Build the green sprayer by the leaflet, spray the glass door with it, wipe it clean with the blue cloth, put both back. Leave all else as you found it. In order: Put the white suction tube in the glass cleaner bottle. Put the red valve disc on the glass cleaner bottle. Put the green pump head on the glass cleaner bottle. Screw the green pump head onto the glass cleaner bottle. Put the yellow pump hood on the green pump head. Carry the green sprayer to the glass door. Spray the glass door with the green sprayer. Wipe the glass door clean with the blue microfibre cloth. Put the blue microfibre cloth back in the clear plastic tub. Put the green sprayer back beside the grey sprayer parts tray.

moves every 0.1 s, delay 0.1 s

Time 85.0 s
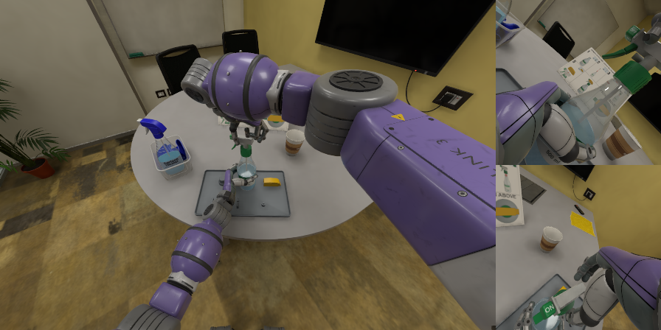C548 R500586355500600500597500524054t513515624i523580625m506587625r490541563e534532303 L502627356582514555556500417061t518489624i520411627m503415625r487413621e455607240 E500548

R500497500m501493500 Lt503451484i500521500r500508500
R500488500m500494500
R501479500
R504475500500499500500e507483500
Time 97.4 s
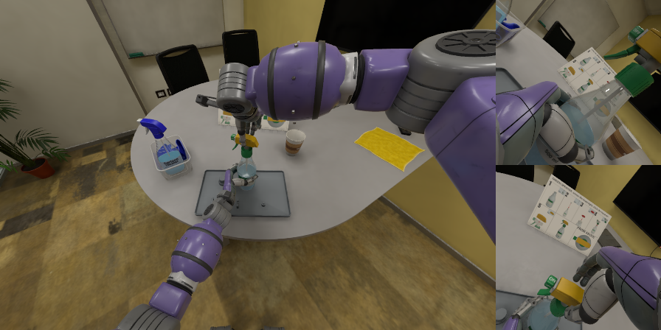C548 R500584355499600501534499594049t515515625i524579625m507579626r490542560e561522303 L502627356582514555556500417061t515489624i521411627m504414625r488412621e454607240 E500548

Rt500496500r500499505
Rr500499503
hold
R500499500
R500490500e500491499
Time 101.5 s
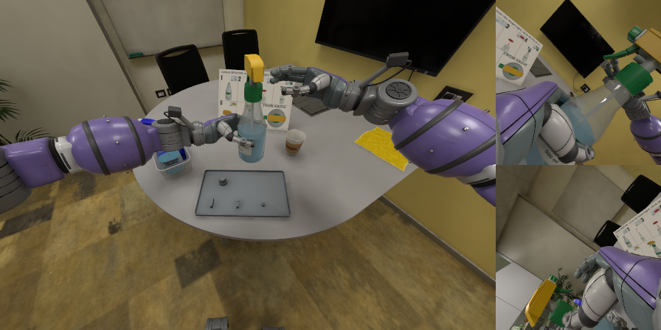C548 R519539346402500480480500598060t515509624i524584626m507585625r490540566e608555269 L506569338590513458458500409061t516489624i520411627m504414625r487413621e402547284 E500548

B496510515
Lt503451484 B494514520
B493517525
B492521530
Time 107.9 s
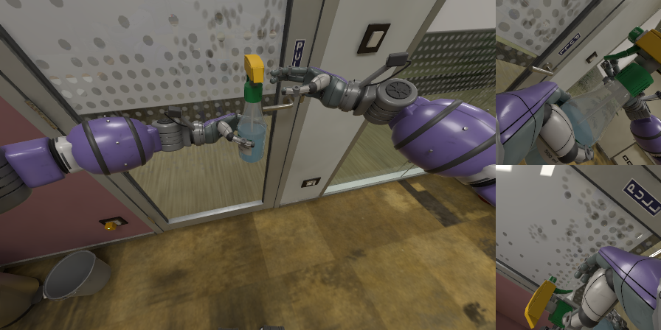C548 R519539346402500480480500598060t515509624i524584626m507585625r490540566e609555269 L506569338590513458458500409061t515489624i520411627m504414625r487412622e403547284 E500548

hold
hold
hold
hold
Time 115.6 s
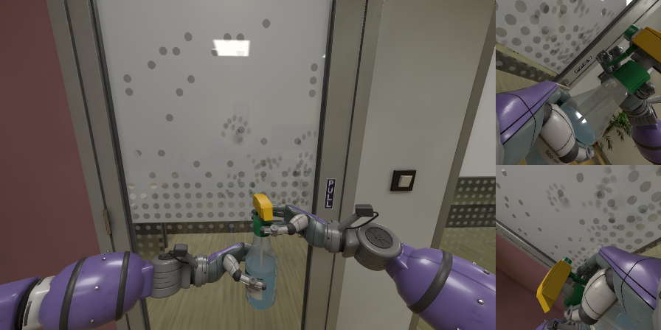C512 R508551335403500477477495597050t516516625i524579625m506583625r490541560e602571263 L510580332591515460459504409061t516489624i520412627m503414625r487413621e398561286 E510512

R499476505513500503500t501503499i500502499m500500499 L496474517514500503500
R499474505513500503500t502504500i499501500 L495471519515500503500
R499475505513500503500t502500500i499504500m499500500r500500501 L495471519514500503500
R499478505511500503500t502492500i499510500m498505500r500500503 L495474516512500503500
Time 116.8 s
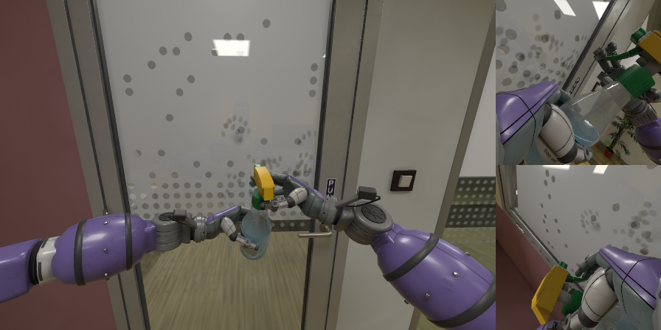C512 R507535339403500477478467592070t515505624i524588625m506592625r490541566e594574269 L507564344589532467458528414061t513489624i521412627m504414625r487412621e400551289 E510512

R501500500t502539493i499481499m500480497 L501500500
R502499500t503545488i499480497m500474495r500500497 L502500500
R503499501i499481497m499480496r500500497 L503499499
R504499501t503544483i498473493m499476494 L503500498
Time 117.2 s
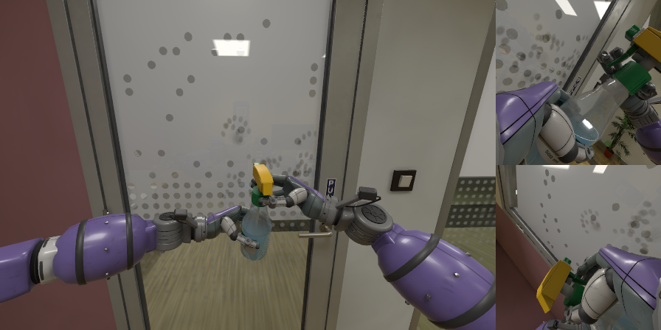C512 R507535339403500477478467592047t517518624i523579625m506582624r490541562e594574269 L508564344589532467459527413061t516489624i520412627m504414625r487412621e400551289 E510512

Rt502541485i498474494r500500497 L503500498
R503500500t501536488i499477495m500480496 L503500498
Rt500531491i499484497m500485497r500501497
Rt500524494i500489498m500490498
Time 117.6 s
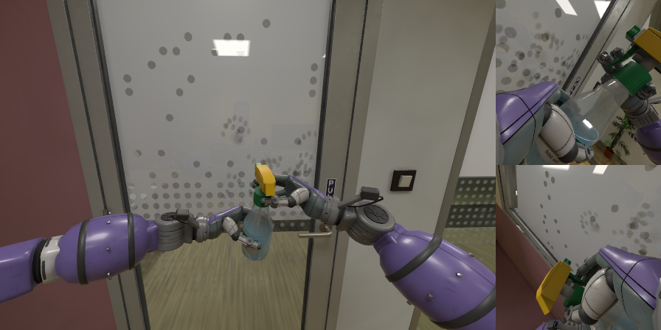C512 R508535339403500477478467592047t516517625i523576625m506580625r490541558e594574269 L509564344589532467459527413061t516489624i520412627m504414625r487412621e401551290 E510512

Rt499517497i500492499m500493499r500501498
Rt498513498i500495499m501496499r500501499
R504499500500501500500t499507500i500497500m500498500 L504499499501502500500
R511500500500505500500t500501500i499500500m500499500r500499501 L512500499501506500500
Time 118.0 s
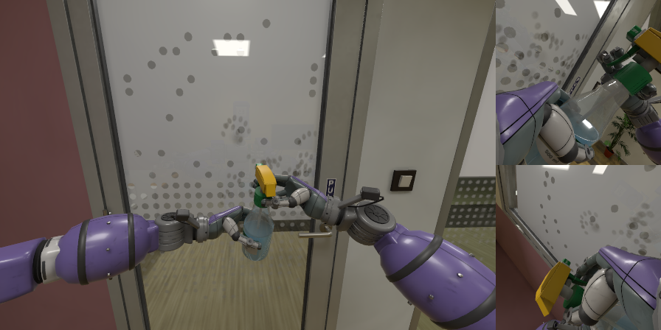C512 R508535339403500477478467592051t515514625i524577625m507582625r490542556e595574269 L509564344589532467458527413061t515489624i520412627m504414625r487412621e401551290 E510512

R519501499500509500500t501502500i499500500m499498500r500499501e518496484 L520500500500510500500
R525503498499512500500t501503500i500501500m499498500e524494478 L527501500500512500500
R527502498499513500500t502504500i500501500m499498500e525492476 L530500500500514500500
R527503498499514500500t502503500i500502500m499498500 L530501500500514500500
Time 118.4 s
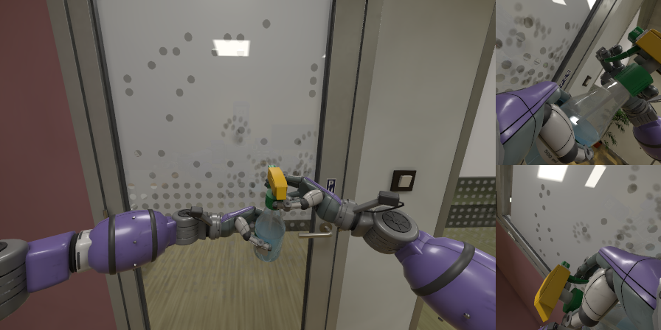C512 R516535339400500491491467594060t514508625i523580626m507586626r490541557e601573263 L517565343583531455446526420061t515489624i521412627m504414625r487412621e408551296 E510512

R527502498499514500500t502497499i500508499m499503499r500499503 L530499501500514500500
R527503498498514500500t501494499i500512499m499507499r500499506 L530500501500514500500
R525502498498512500500i500508500m499506499 L527500500500513500500
R520501499499510500500t500498500i500502501m499504500r500500505 L522501500500510501500t504451484m501521495
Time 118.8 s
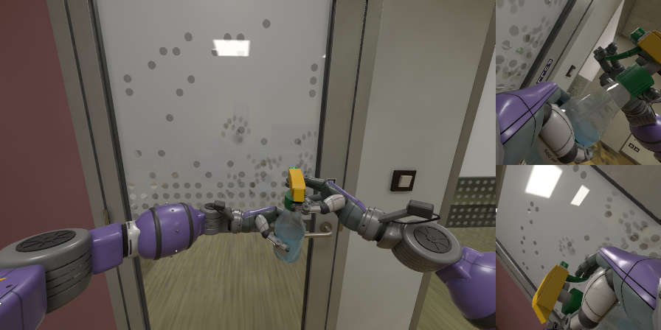C512 R528536339401500512511469594072t516504624i523590625m506593625r490540561e611568253 L530566343572530438431526432061t513489624i521412627m504414625r487412621e424552304 E510512

R512500499500507500500t500501500i500498500m500500501 L514501500500507501500
R505500499i500498500m500496500r500500503
Rm501495500 L501500500
Rm500495500
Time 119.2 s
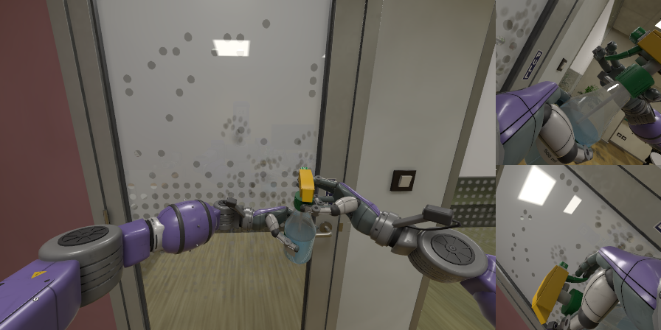C512 R532537339402500520519469593072t515504624i523589625m506592625r490540566e615563248 L534566343566531432425525439061t514489624i521412627m504414625r487412621e435552307 E510512

hold
Rt500507500i500494500m500500501 Lt506451484i499520500
R500501500t500502500i500488500 L500500500
R500502500i500488500 L500501500
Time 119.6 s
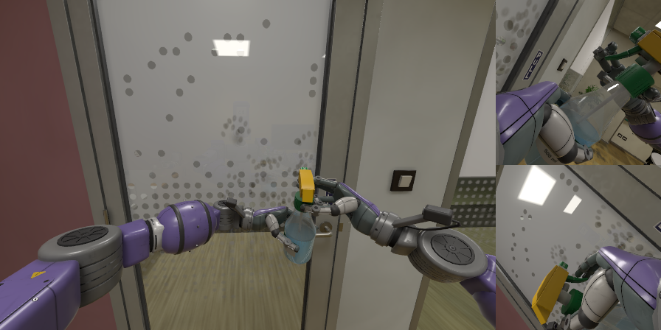C512 R532537339402500520519469593068t515506624i523586625m506592626r490540566e615564248 L534566343567531432425525438061t514489624i521412627m504414625r487412621e435552307 E510512

R499503500t500518500i500495500m500489499r500500499 L500502500
Rt502538494i499489499m500481497r500500497 L500502500
R499502499t504551486i498481497m499475494
Rt503543487i498479496r500500497 L500501499
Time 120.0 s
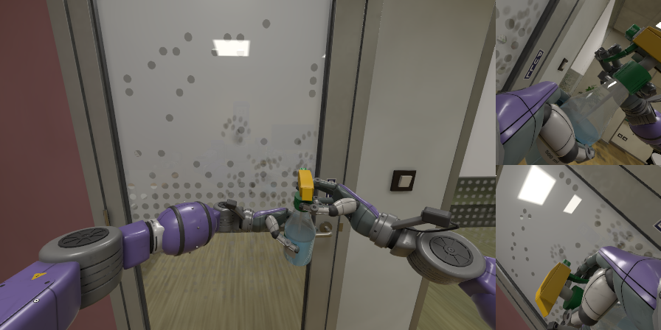C512 R532538339402500519518469593051t516516624i523580625m506584625r490540564e615565248 L534567343567531432426525438061t517489624i520411627m504414625r487413621e435553307 E510512

R501501500t502543483i498470492m500476493r500500497 Li501522500
Rt502540486i498472493m500478495r500500497 L500500499
Rt501535489i499479496m500481496r500500497
Rt500530491i499484497m500486497r500501497 Lt500451484
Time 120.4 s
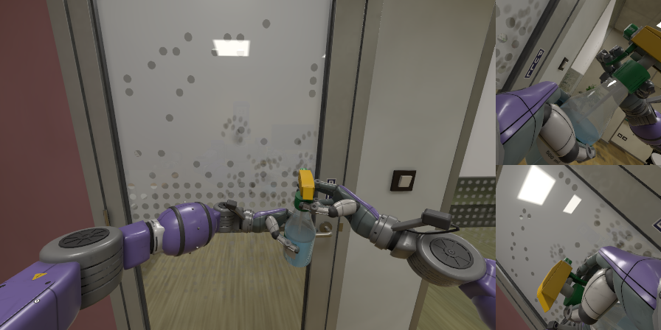C512 R532538339402500520519469593046t517518625i523578625m506580625r490540561e615565248 L534568343567530432426525438061t518489624i520411627m504414625r487413621e435553307 E510512

R500503499498500500500t500516497i500492499m500493499r500500499 L499502497499500500500
R500508498495500501500t500501500i499500500m500500499r500500502 L499509493496500501500
R500515497492500502500t501500500i500501500m500501500 L498516488493500501500
R500521495490500502500t501501500i500501500m500500499 L497521484490500502500
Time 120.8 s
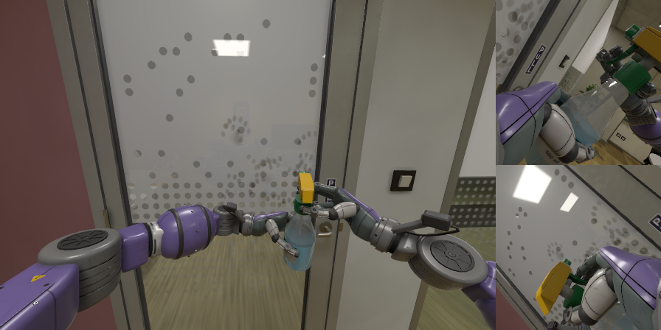C512 R532540339402500520519474595054t516513625i523579625m506584625r490540560e615564247 L534570341566528431425521437061t516489624i520411627m504414625r487413621e435554307 E510512

R499524495488500502500t501503500i500501500m499498500 L496523483489500502500
R500524494487500502500t501503500i499501500m499498500 L497523483488501502500
R500522495488500502500t501495499i499507500m499503500r500500502 L497521485489501502500
R501519496490501502500t501492500i500511500m499506500r500500503 L498516487491501502500
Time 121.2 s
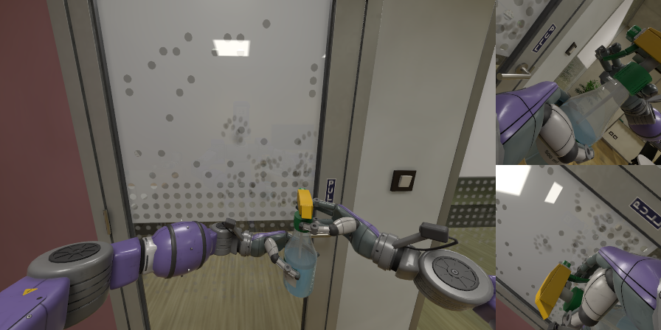C512 R532550337402500520520490597061t515510625i523582625m507589625r490541561e618559244 L533580334565518426424508435061t515489624i520411627m504414625r487412621e431559305 E510512

R500512497493500501500t501493500i500510500m498505500r500500504 L498508492495500502500
Rt500497500i500502500m499504500
R500501500t499501500i500497500m500501500 L500501499
Rt499502500m501498500r500500501
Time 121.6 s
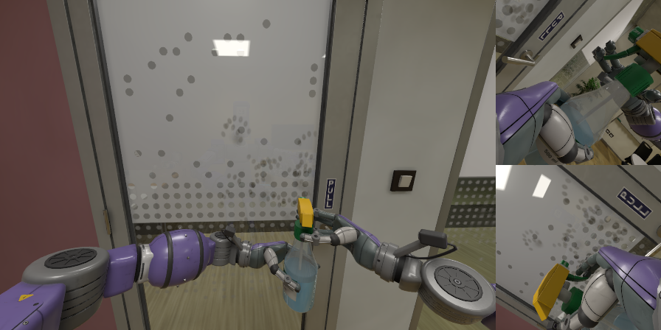C512 R532554336402500520520498598076t516503624i523591626m506595625r490540565e619556243 L532583331565514425424502435061t515489624i520411627m504414625r487412621e429561304 E510512

Rm501496500 L500500500
Rt500502500i500499500m500498500
R500501499t500508500i500493500m500493500 L500500500
Rt500511500i500489500m500488500 L500501500
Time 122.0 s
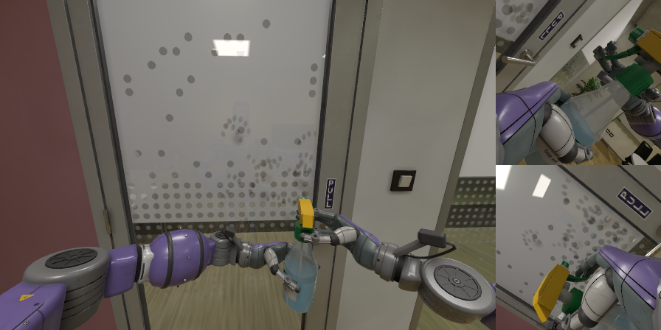C512 R532554336402500520520498598071t515505624i523588626m506593625r490540566e619556243 L533583331565514425424502435061t514489624i520412627m504414625r487412621e429561304 E510512

R500502500t500501500i500489500m500501500 L500502500
R500502500t501508500i500499500m500496500
R499503500t502529496i499493499m499487498r500500497 L499502500
R499503499t504546489i498484498m499477496
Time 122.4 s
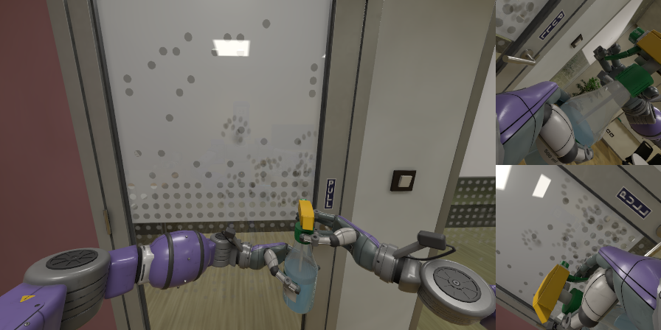C512 R532555336402500520520498598064t515508624i524582626m507591626r490540566e618557243 L533584331565514425424502435061t514489624i520411627m504414625r487412621e429561304 E510512

Rt504546487i498479497m499476495r500500497 L500501499
Rt503544483i498472493m500475493r500500497
R502499501t502541484i499471493m500477494
Rt501537487i499475494m500480495r500500497
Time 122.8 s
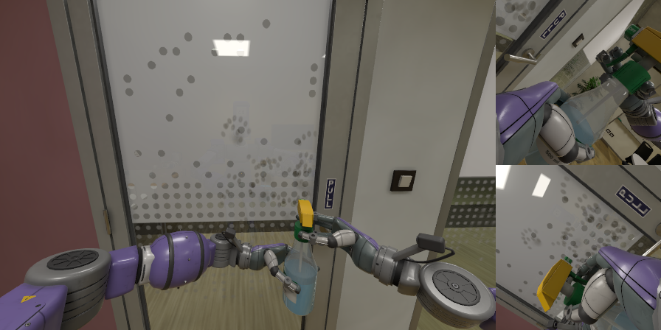C512 R532556336402500520520498598046t517519624i523578625m506581624r490541562e618557243 L533585331565514425424501434061t517489624i520411627m503414625r487413621e429562304 E510512

R501500501499500500500t500527493i499485497m500487497 L499500499
R500504500497500501500t500511498i499496499m500497499r500500501 L498504496498500500500
R500509498495500501500t500501500i499502500m500502500 L497509491495500500500
R499515497492500502500t500501500i500503500m500502500 L496514487492500501500
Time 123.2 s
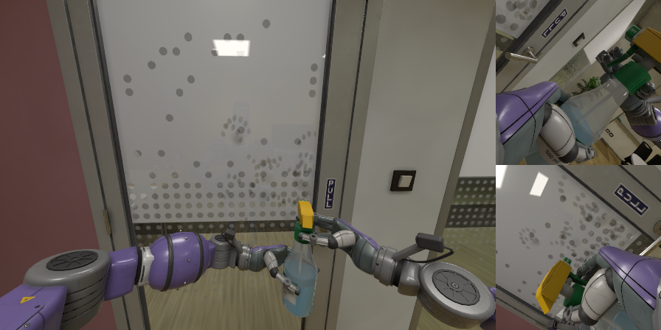C512 R532557336402500520520501598049t517515624i523578625m506581625r490540560e618557243 L532586330565512425425500434061t516489624i520411627m503414625r487413621e429562304 E510512

R498518496489499502500t501502500i500502500m499500500 L496516485491499502500
R498521496488499502500t502504500i500501500m499498500 L496516485489499502500
R498521496488499502500t502499500i499504500m499500500r500500501 L495516485489499502500
R498517497490499502500t501493500i500510500m499505500r500500503 L496513488491500501500
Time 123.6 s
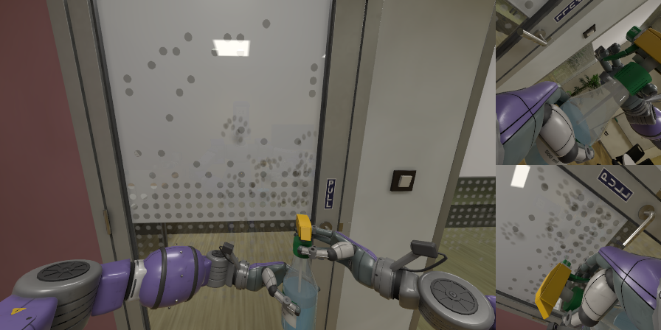C512 R531564334402500520519515597061t515510625i523582625m506589625r490541561e619554243 L531592324566503425425488435061t516489624i520411627m503414625r487412621e426565302 E510512

R499512497492499501500t501493500i500510500m499505500r500500503 L497509491494500501500
R500507498t500494500i501504500m499504500r500500503
Rt499499500i501498500m500501500
Rt499501500m501498500 L500500500500500500500
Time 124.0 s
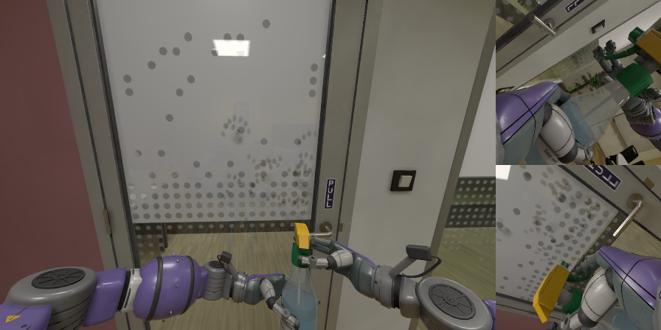C512 R531569334402500519518524595075t516503625i523591625m506595625r490540565e619552244 L530596321566498425426482435061t515489624i520411627m504414625r487412621e424568300 E510512

Rm501496500r500500501
Rt500502500i500498500m500498500
R499500500t500507500i500493500m500493500
R498500500t500511500i500488500m500488500 L498499499
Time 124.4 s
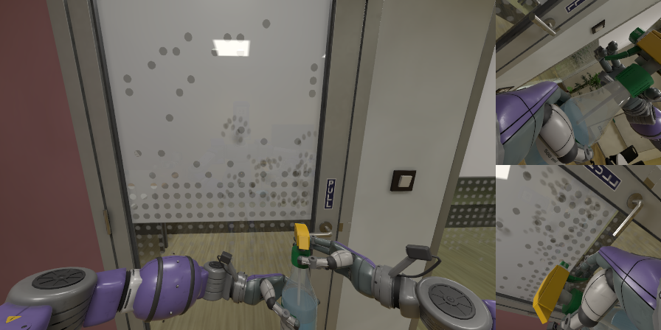C512 R531569334402501519518524595070t515505625i524588625m506592625r490540566e619552244 L530596321566498425426482435061t514489624i520411627m504414625r487412621e424568300 E510512

R497500500t500502500i500493500m500499500 L497499500
R497500499t500517499i499496500m500492499r500500499 L497499500
R497500499t502536494i499489499m499484497r500500497 L498499500
Rt504549487i498481497m499475495 L498499500
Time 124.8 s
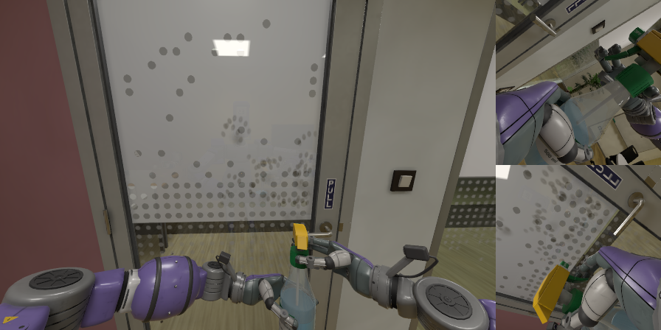C512 R530569333402501519518524595061t515509625i524581626m507589625r490540566e619552245 L529596321566498425426482435061t514489624i520411627m504414625r487412621e424568300 E510512

R499500500t503542488i498479496r500500497
Rt502544483i498471492m500476494r500500497
Rt501540486i498472493m500478495 L500499498
Rt500535489i499479496m500481496r500500497
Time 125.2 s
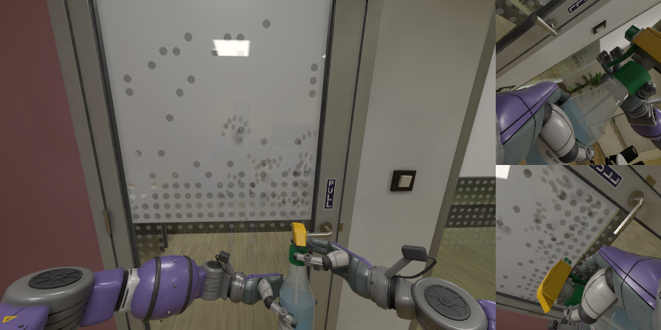C512 R529569333402501519518524595046t517518625i523577625m506580624r490541561e619551245 L528596321566497425426481435061t516489624i520411627m503414625r487412621e423567300 E510512

R500500501t499525494i499486498m500488498 L499499498
R495500501500497500500t500510498i500496499m500497499r500500501 L496499498500497500500
R489501500499493501500t500501500i500501500m500501500 L491500497500494500500
R483501500499490501500t500501500i500502500m500502500 L486500496500490500500
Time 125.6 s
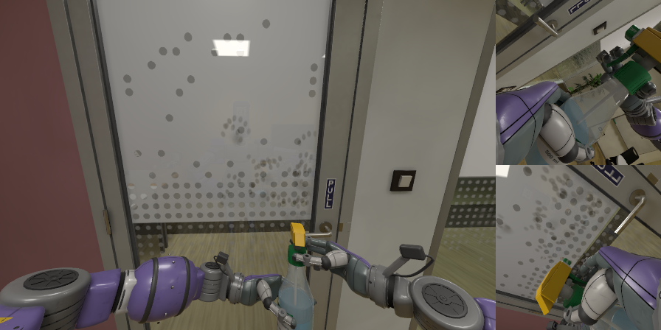C512 R528569333401501516516525596050t517514625i524577625m506581625r490540560e618552246 L527596321568497427428480434061t516489624i520411627m504414625r487412621e422567300 E510512

R479501500499488500500t501503500i500502500m500500499 L483500497500488500500
R478501500499486500500t501503500i500502500m499498500 L482500497500487499500
R477502500499486500500t501499500i499504500m499500500r500500501 L482501497500487499500
R478503500499487500500t501493499i499510499m499506500r500500503 L483501498500487500500
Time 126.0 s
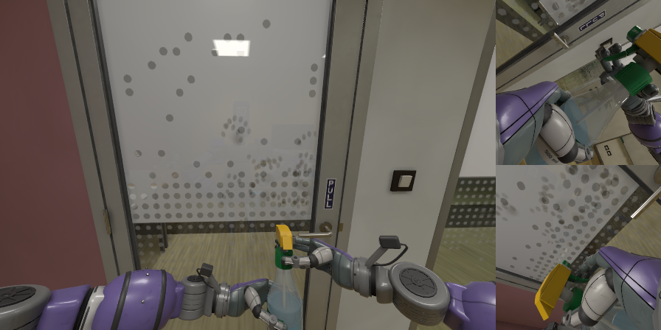C512 R519569333400500498499526597061t515509625i524582626m507588625r490541561e615558251 L521596320580496440440480422061t515489624i520411627m504414625r487412621e411569293 E510512

R479502500499487500500t501494499i500509500m499506500r500500503 L483499499499488500500
R482502500498489500500t500495499i500504500m499505500r500500503e486513516 L485500499499489500500
R486500501499492500500t499499500m499501500e488511512 L489500499499492500500
R492501501t499501500i500498500m500499500 L495500499500496500500
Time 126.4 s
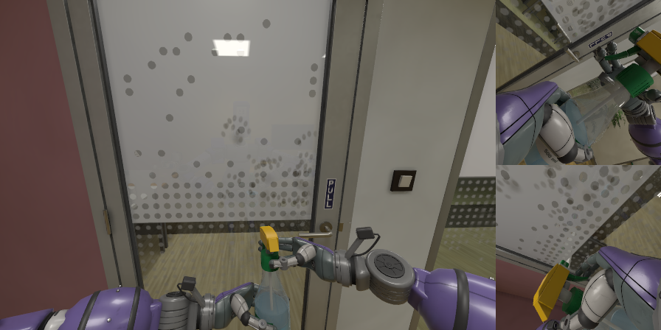C512 R511570332402500482483527595075t516503624i523590625m506595625r490540565e609564258 L515597320589496454454479414061t514489624i520411627m504414625r487412621e402571285 E510512

R497500501500498500500m500497500r500500501
R500501500m501496500
Rm500495500 L500499500
hold
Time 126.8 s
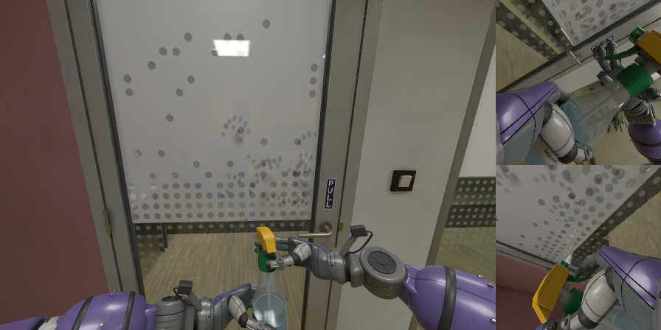C512 R510570333402500479480528594071t515504624i523589625m506592625r490540566e607566260 L514597320590496456456479413061t514489624i521411627m504414625r487412621e401573283 E510512

Rm500497500
Rt500507500i500494500m500501500 L500499500
R501498500t500513500i500489500 L501498500i501521500r500509500
R501497500t500501500i500488500 L501497500
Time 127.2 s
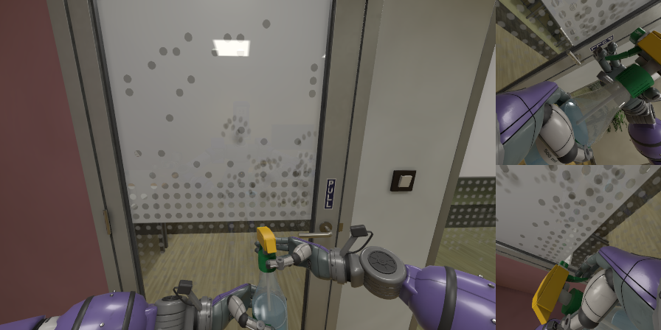C512 R510570333402500479480527594067t515506624i523585625m506592625r490540566e607565260 L514597320590496456456479413061t514489624i521411627m504414625r487412621e401572283 E510512

R501497500t500516499i500495500m500488499r500500499 L501496499
R501498500t502535494i499488499m500478497r500500497 L501497499
R501498500t504551486i498481497m500475496 L501497500
R501498500t503545486i498480496r500500497
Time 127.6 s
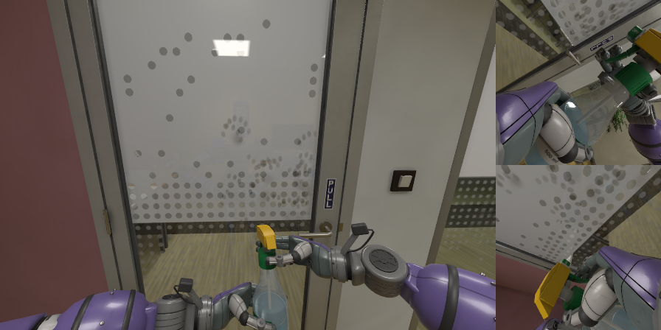C512 R510569332402500479480528594051t516515624i523579625m506583625r490541564e607565260 L515596320590496456456479413061t516489624i521411627m504414625r487412621e401572283 E510512

Rt503545483i498472493m499478495r500500497
Rt502541485i498474493m499479495
Rt501536488i499480496m500482496r500500497
Rt500530492i499485497m500487497
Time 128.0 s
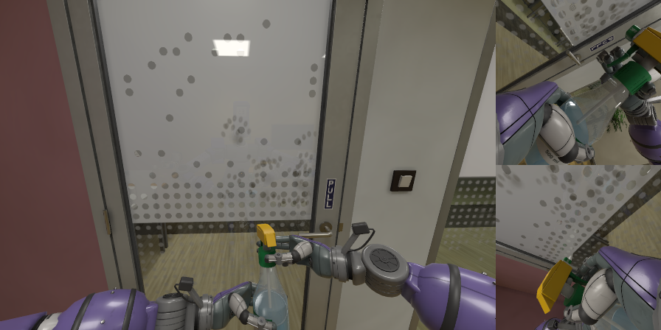C512 R510569332402500479480528594046t516518624i523577625m506580625r490541561e608564259 L515596320590496456456478413061t517489624i521411627m504414625r487413621e401572283 E510512

R501497501502501500500t500516497i500492499m500494499r500500499 L501496501503500500500
R503492502505502501500t500501500i499500500m499500500r500500502 L501492505506501500500
R505485502509503502500t500499500i500501500m500501500r500500502 L502487509510503501500
R506481503511503502500i500501500m500500499 L503483513512504502500
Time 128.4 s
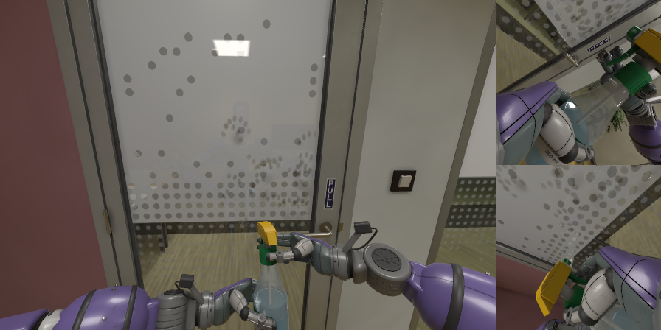C512 R511567333402501481482523596054t516512625i523579626m506584625r490540560e608564259 L515594322589498455455482413061t516489624i521411627m504414625r487413621e401571284 E510512

R507479503512504502500t501503500i500501500m500498500 L504480516513504502500
R507478503512504502500t502503500i500501500m499498500 L503479517514504502500
R506480503511504502500t501496500i500507500m499503500r500500502 L503480516513504502500
R505484502509503502500t501493500i500511500m499506500r500500503 L503483513510503502500
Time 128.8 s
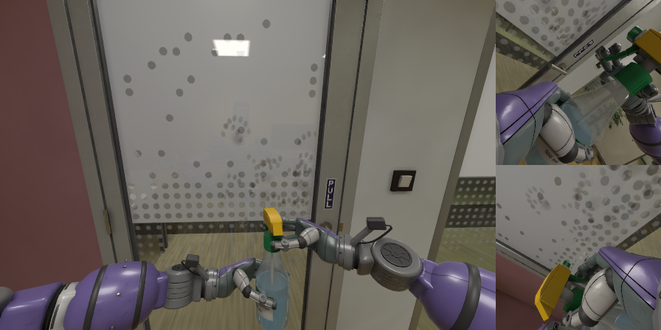C512 R514558335401501487487505599061t515509625i523582626m507589625r490541561e608566257 L516587328586509450450497413061t515489624i521411627m504414625r487412621e404565289 E510512

R504490501506502501500m499506500r500500504 L502488509507502501500
Ri500502500m499504500 L500494504
R500498500t500499500i500501500m500500499r500500502
Rt500513500i500495500m500493500r500500499
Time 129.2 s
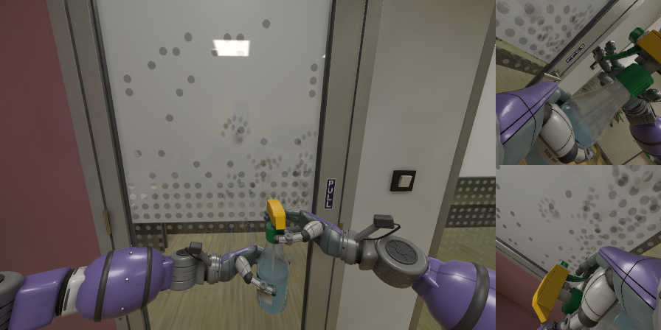C512 R515554335401500489489498599076t516503625i523591626m506595625r490540565e608568257 L517583331585514448448503415061t515489624i521411627m504414625r487412621e406562292 E510512

Rt499502500i500499500m501498500r500500501
Rt499502500i500495500m500495501 L500499500
R500499500t499497500i500492500m500499500 L500498500
R500498500i500489500 L500497500
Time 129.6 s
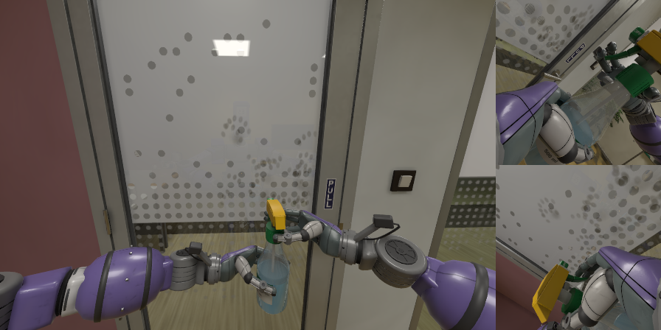C512 R515554335401500489489498599069t515506625i523587626m506592625r490540566e608568257 L517583331585514449448503415061t514489624i521411627m504414625r487412621e406562292 E510512

R500497499t500502500i500497500m500498500 L500497500
R500497499t501522498i500494499m500489499r500500498 L500497500
R500497500t503541492i499486498m500480497r500500497 L500497500t505451484i499521500r500508500
R500498500t504548487i498479496m500475495r500500497 L500497500
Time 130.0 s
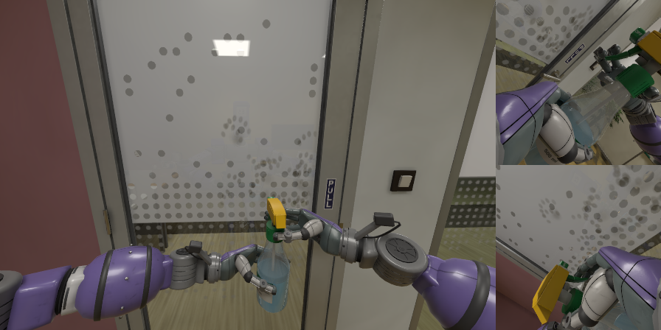C512 R515553335401500489489498599060t515510625i524581625m506589625r490541565e609567257 L517582331585514449448503415061t515489624i521411627m504414625r487412621e406562292 E510512

Rt503540489i498479497r500500497
Rt502542484i498470492m499476494r500500497 L500499499501500500500i501523500
Rt501539486i498472493m499478495r500500497
Rt501535489i499479496m500482496r500500497 L500499499
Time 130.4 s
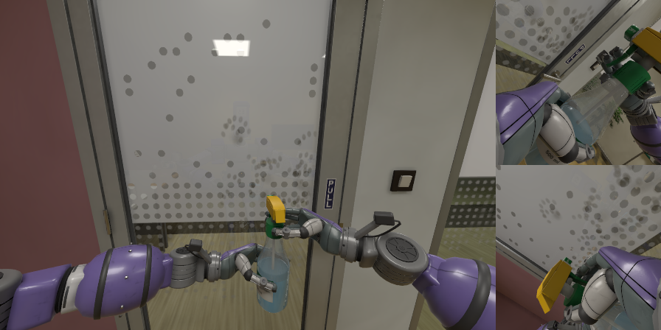C512 R515553335401500489489498599046t516517624i523577625m506580625r490541561e609567257 L517582331585514449448502415061t517489624i520411627m503414625r487413622e406561292 E510512

Rt500525494i499487498m500489498
R500500500t500509499i500496500m500497500r500500501
Rt500501500i500501500m500501500
Rt500499500i500501500m500501500 Lt501451483
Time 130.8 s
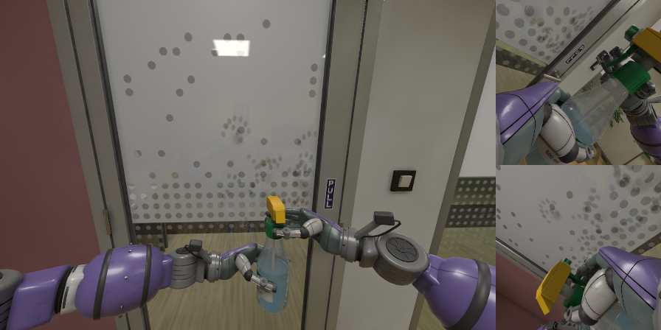C512 R515553335401500490490498599050t516514625i523577626m506581625r490541560e609567257 L517582331585514449448502415061t517489624i520411627m503414625r487413621e406561292 E510512

Ri500501500m499499499
Rt501503499i500501499m499498499
Rt501499499i500504499m499501499r500500501
Rt501493500i500511500m499506500r500500503
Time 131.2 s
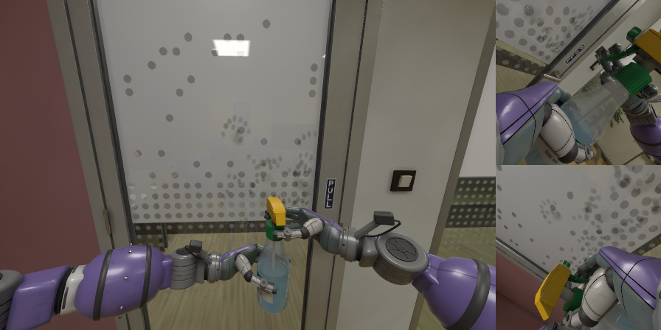C512 R515552335401500490490498599060t515509624i524581625m507588625r490541561e609567257 L517582331585514449448503415061t515489624i520411627m503414625r487412622e406561292 E510512

Rt501488500i499516500m498511500r500500504
Rt501489500i500509500m498510500
Rt500496500i500502500m500506500r500500502
Rt499501500m501498500
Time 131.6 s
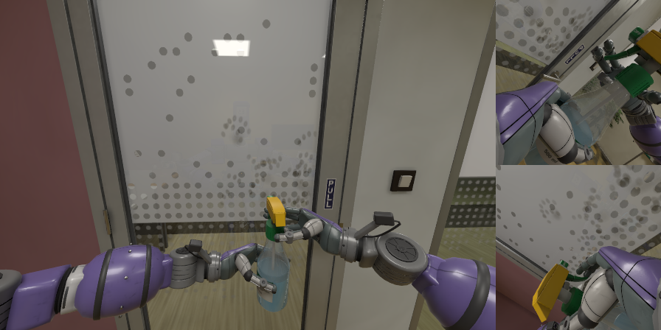C512 R515553335401500489489498599085t516498624i523595625m505599625r490541565e609567257 L517582331585514449448503415061t514489624i521411627m504414625r487412622e406561292 E510512

Rm501495500
Rm500494500r500500501
R502499500t500501500
R511499501
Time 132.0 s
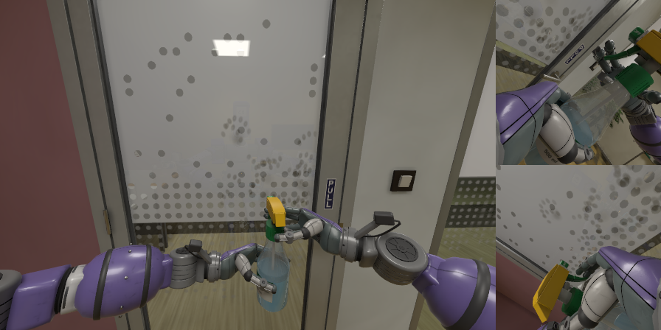C512 R515553335401500489489498599080t515499624i523594626m506594625r490540566e609567257 L517582331585514449448503415061t514489624i521411627m504414625r487412622e406561292 E510512

R523500502
R533501503
R537502503
R530503502500501495500
